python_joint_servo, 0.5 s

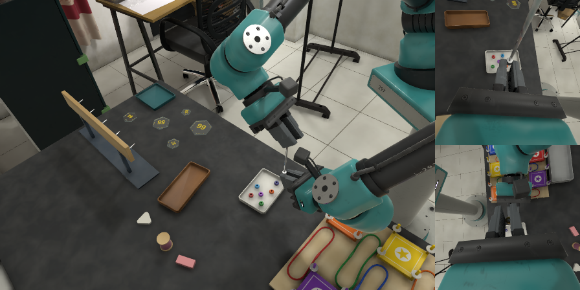R joints -24 58 56 30 80 79, 664 131 269, -38 64 -67, 86 51 -1, 13. L joints 6 45 93 64 45 -128, 661 143 139, 30 -83 -48, -94 -35 0, 8. Camera 898 520 736, -14 -67 -73, -95 30 -9
right.servo_j([-0.426, 1.017, 0.984, 0.525, 1.393, 1.380])
right.gripper.move(0.013)
left.servo_j([0.101, 0.785, 1.625, 1.120, 0.790, -2.236])
left.gripper.move(0.008)

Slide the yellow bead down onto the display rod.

right.servo_j([-0.402, 1.067, 1.033, 0.529, 1.317, 1.310])
right.gripper.move(0.000)
left.gripper.move(0.000)
